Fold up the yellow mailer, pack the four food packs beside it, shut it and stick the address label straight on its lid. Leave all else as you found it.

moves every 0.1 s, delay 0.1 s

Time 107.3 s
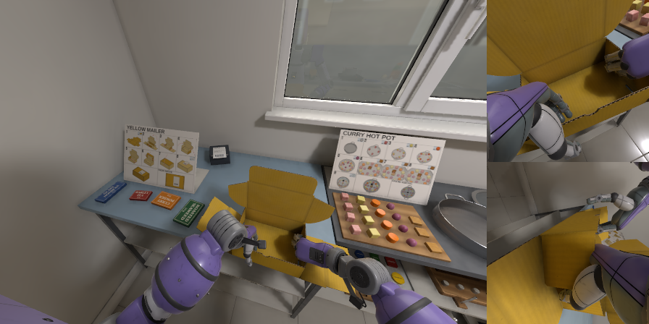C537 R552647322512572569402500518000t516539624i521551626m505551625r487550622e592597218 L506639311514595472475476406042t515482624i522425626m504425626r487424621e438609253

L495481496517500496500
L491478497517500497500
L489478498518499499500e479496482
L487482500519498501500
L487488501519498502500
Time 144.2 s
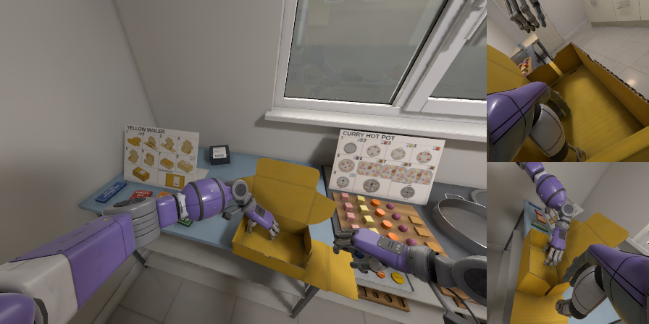C537 R569616299483597519436474572031t515524624i522570625m505570625r488571622e607581202 L516649334501600501405501532064t517494624i521415625m504415625r488414622e441578301

Lt498493500i500503500
Lt498494500i500502500m500501500
Lt498495500
Lt498496500i500501500
Rt503501500i500503500m499501501
Rt526513498i501519500m499512503r499504501
Rt546533487i502544493m499538503r498519502
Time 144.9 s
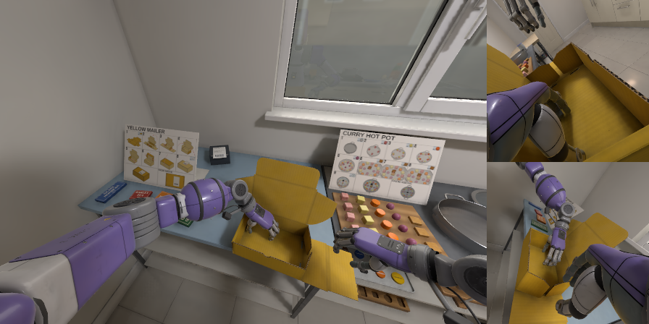C537 R569616299483597520436474572031t516524624i522571625m504570625r488571622e607581203 L516649334501600501405501532064t517495624i521415625m504415625r488414622e441578301

Rt548552470i504560479m500566489r496549494
Rt523560458i504551473m501565478r496563480
Rt494552461m501539480r497546480
Rt486531476i501511490m501515488
Rt492510493i500502499m500505495r500507493
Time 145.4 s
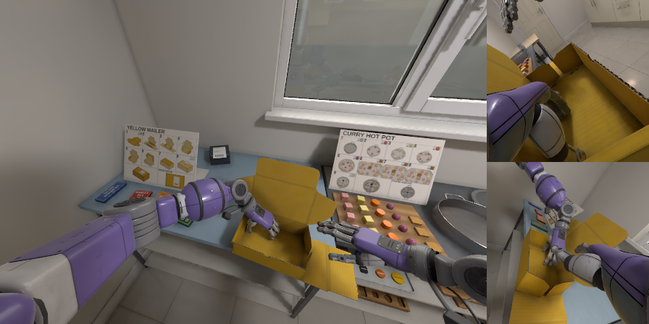C537 R569616299483597520436474572041t571583590i526636604m504642614r483629612e607581203 L516649334501600501405501532064t517495624i521415625m504415625r488414622e441578301

Rt498496506i501495506m500482512r500498501
Rt494489514i502481516m500427517r503455518
Rt485483516i503476518m501395481r506408499
Rt475482513i502477515m501417444r507408459
Rt480489506i500485508m501463446r504447438
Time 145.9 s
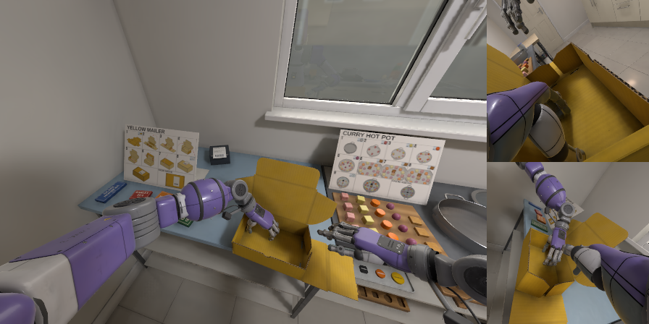C537 R569616299483597520436474572000t552592588i528625613m504576623r486591621e607581203 L516649334501600501405501532064t517495624i521415625m504415625r488414622e441578301

hold
Rt498497499m500500493r500500484
Rt500497501m500501495
Rm500501495e503496500
Rt501498501m500501497e512483501 Lt498497500m500500501
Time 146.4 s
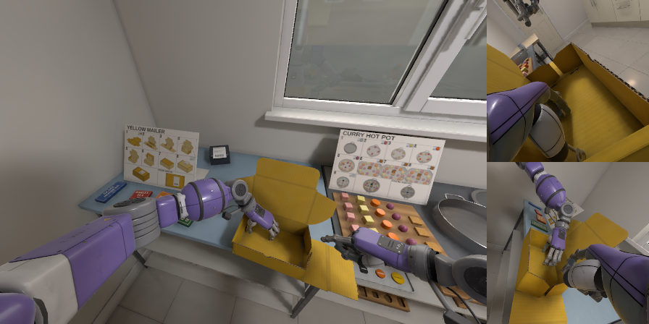C537 R569615299483597520436474572000t533580593i529610621m505540567r490538559e607581203 L516649334501600501405501532064t517495624i521415625m504415625r488414622e441578301

Rt500499500e518473502 Li500500501
R500500502e519470504
Re517471505
Re515473506
Re513475506
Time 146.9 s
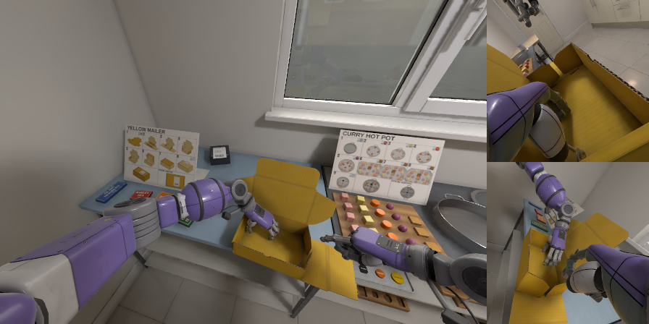C537 R569616300483597519436474572000t533578594i529610621m505540564r490538559e615569205 L517649334502600501405502533064t518494624i521415626m504415625r488414622e441578301

R500505499502499502500e509481502
R500516492508496505500
R500528485513495508500
R500534483515498509500
R499536481516501509500
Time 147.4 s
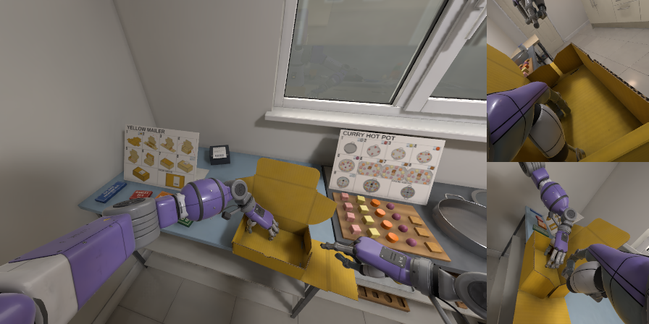C537 R568621296475593528435463566000t533578594i529610621m505540564r490538559e617563202 L516649334502600500405502533064t518494624i521415626m504415625r488414622e441578301

R498536480516504508500
R497537479515506508500
R496537480515509506500
R494537481514511505500
R493536483512512503500e441527487
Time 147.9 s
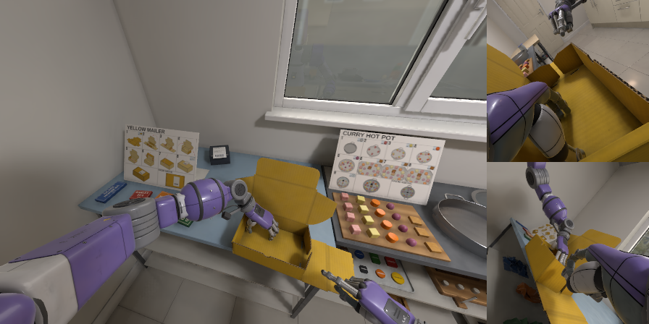C537 R567640286466575556448435556000t533578594i529610621m505540564r490538559e589590182 L516649334502600500405502533064t518494624i521415626m504415625r488414622e441578301

R492536484511514503500e444522493
R492533488509516502500
R492531491507517502500
R493527495505518503500e448514510
R495523498503517505500e455511513
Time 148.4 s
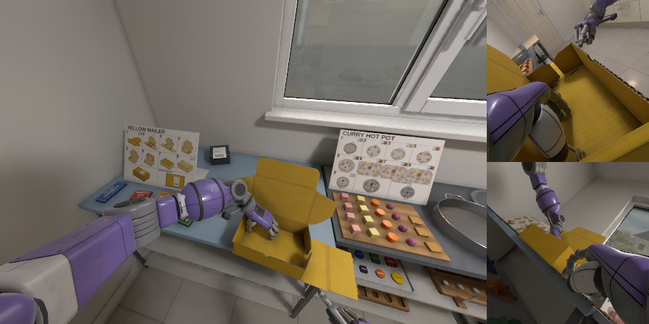C537 R563657278481560577467422553000t533578594i529610621m505540564r490538559e559602179 L516649334502600501405502533064t518494624i521415626m504415625r488414622e441578301

R496521500501517506500
R498519502500517507500
R500516504500517508500e477504512
R500512505499515508500e486502508
R500507503499508504500
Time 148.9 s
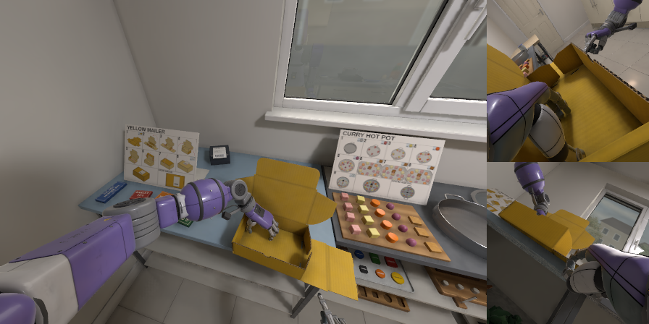C537 R563668278500556583495418556000t533578594i529610621m505540564r490538559e540606186 L516649334502600501405502533064t518494624i521415626m504415625r488414622e441578301

hold
hold
hold
hold
R503500510
R507499518
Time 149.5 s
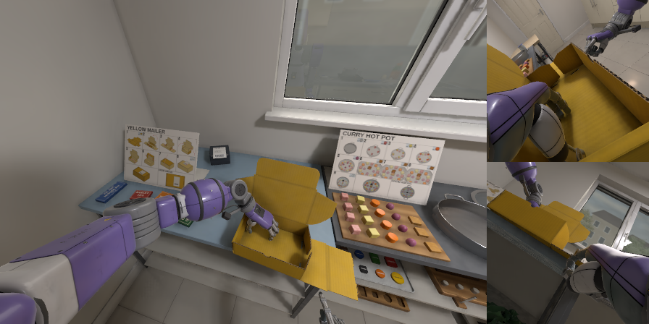C537 R563670279504557582502418557000t533578594i529610621m505540564r490538559e539607187 L516649334502600501405502533064t518494624i521415626m504415625r488414622e441578301

R507497519
R505495513
R503490508
R502488504500499501500
R502487503499497501500
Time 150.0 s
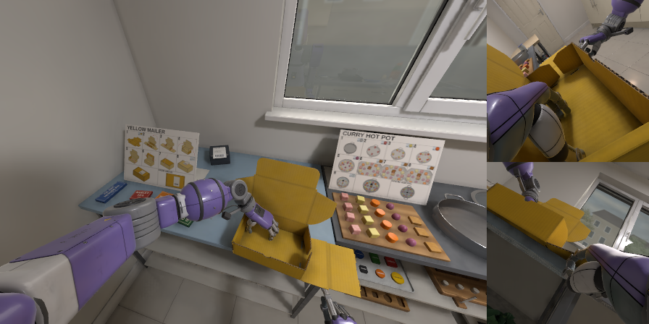C537 R565666286503557582502418557000t533578594i529609622m505540564r490537559e540608190 L516649334502600501405502533064t518494624i521415626m504415625r488414622e441578301

R502486504498495500500i500502499e505498491
R501485505498492500500
R501484506497490500500i500504498
R501483506496488500500i500505498
R500483506495488500500i500505498
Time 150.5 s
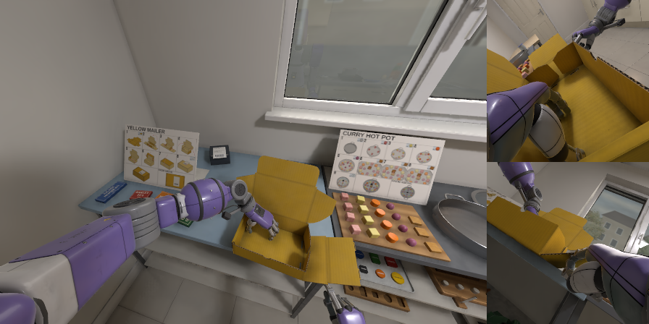C537 R565658288493561579494421560000t533578594i529608622m505540564r490538559e545606184 L516649334502600501405502532064t518494624i521415626m504415625r488414622e441578301

R503481505495489499500i500505498
R507480503496492499500i501505498
R510480501497493500500
R510480501497493499500
R510480502497493499500e533487495
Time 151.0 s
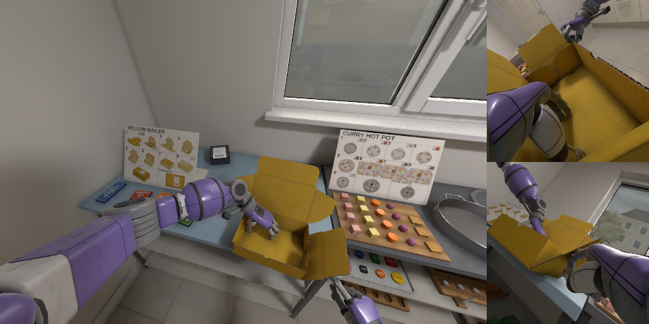C537 R568648289480567572482426564000t533578594i528611621m505540564r490537559e562601179 L516649334502600501405502532064t518494624i521415626m504415625r488414622e441578301

R510480502497493499500e534485496
R510481501498494499500e532485498
R510481502497494499500e530485499
R506481505496492499500i501501500e533483503
R501482507495492498500
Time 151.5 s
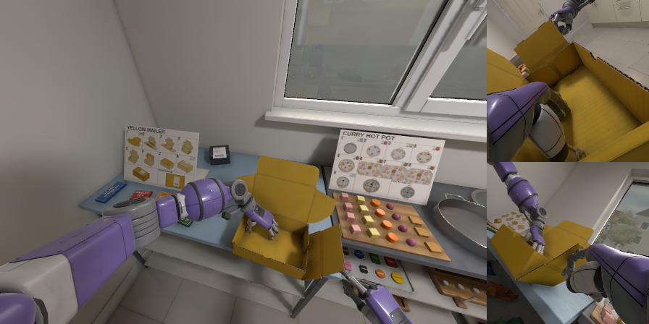C537 R573637289473571565472430566000t533578594i529611621m505540564r490537559e580593177 L516649334502600501405502532064t518494624i521415626m504415625r488414622e441578301

R499490506497495499500
R499497503i501501500
hold
Ri501501499
Ri501503499
Ri501502499
Ri500501499
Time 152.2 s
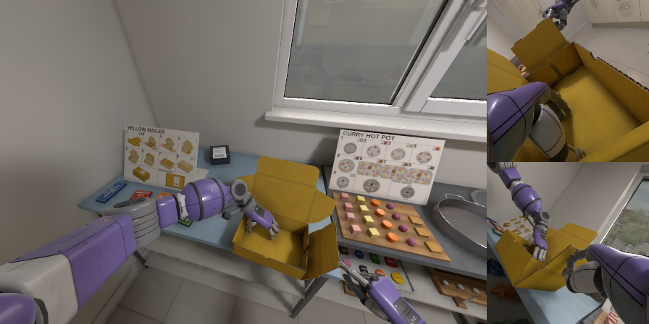C537 R572634290470574560468433566000t533578594i529611621m505540564r490537559e589589179 L516649334502600501405502532064t518494624i521415626m504415625r488414622e441578301

R500501500i500501499
Ri500500499
Ri500499500
R500500502i501498500
hold
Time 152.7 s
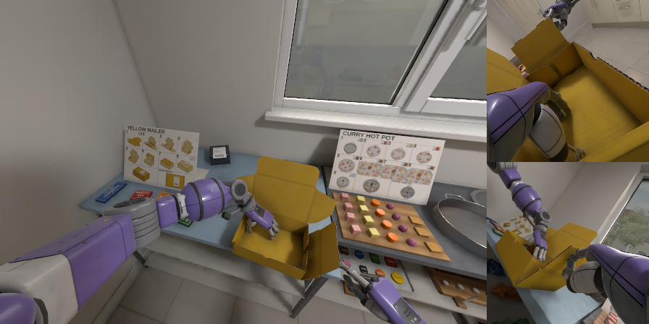C537 R572634290470574560468433566000t533578594i529611620m505540564r490537559e588589179 L516649334502600501405502532064t518494624i521415626m504415625r488414622e441578301

Rt500498502i500499501m500500501
Rt498484517i498499502m500497512r500498505
Rt494458530i496497503m500510541r500499527
Rt487432528i495494503m499541556r499521555
Rt487433514i497498501m499565546r498556556
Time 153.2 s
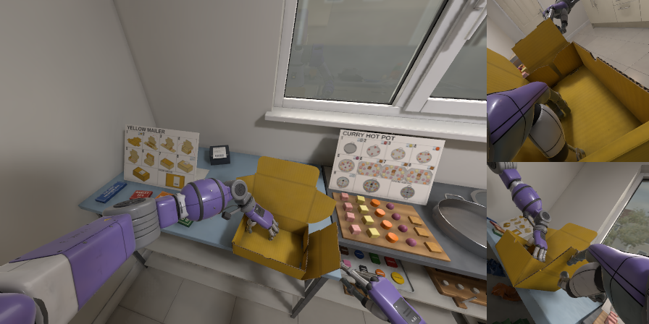C537 R572634290470574561468432566006t530553618i526607623m505541592r490534576e589589179 L516649334502600501405502532064t518494624i521415626m504415625r488414622e441578301

Rt488449500i497500500m499555521r498569534
Rt493472496i497501500m499530503r499549508
Ri497501500m500511499
Ri498501500r500507498
R498498504498497499500t499508501i500492501m500494500r500497499
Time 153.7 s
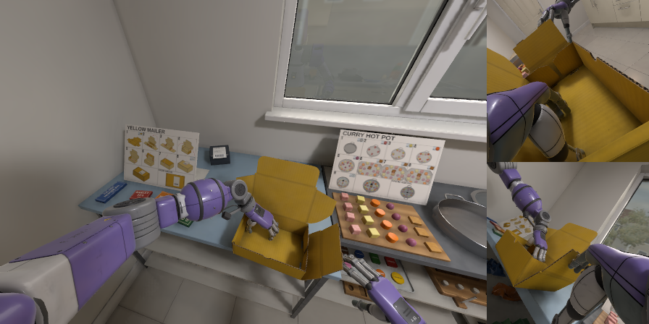C537 R572634290470574560468433566096t516489623i520605625m504605625r488604622e589589179 L516649334502600501405502532064t518494624i521415626m504415625r488414622e441578301

R495492511494491496500t499514501i501489501m500488500r500490500
R492487516491486494500t500514501i501490500m500488500r500488500
R491485518491485493500t500511500i501495498m500488500r500488500
R489485518491485493500t500504500i501494499m500489500r500489500
R488486519491485494500t500505500i500496500m500495500r500495500
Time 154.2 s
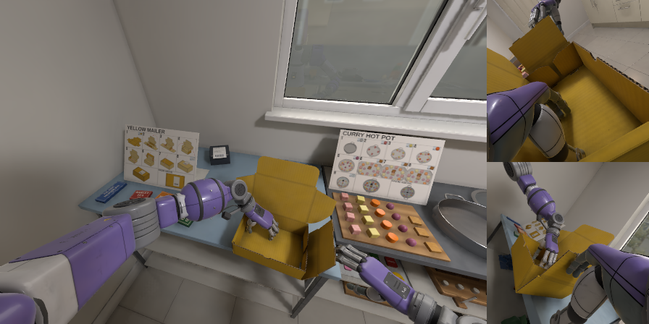C537 R568628296467583545448444565070t515505625i521590625m504590625r488590622e605579190 L516649334502600501405502532064t518494624i521415626m504415625r488414622e441578301

R487489519493486495500t500501500i500499500m499500500r500496500
R485493517497487497500t500507500i500499500m499500500e506499532
R481496515499488500500t500514499i500495500m500497500
R478497516501488502500t501520498i500491499m501494499
R478500516501487502500t500496500i500501500m500499500
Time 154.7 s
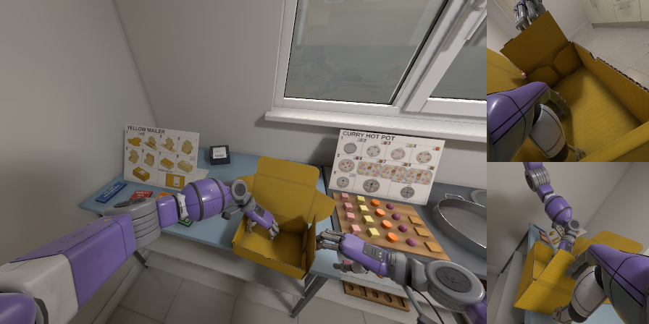C537 R560624304463588529430453554052t515516624i521582626m504585625r488585622e613574209 L516649334502600501405502532064t518494624i521415626m504415625r488414622e441578301

R480504516501486502500m500501500
R481508515500486500500
R482511514498488496500i500508500
R483514512496491492500t500499500i501508500
R485516509495495489500i501507500
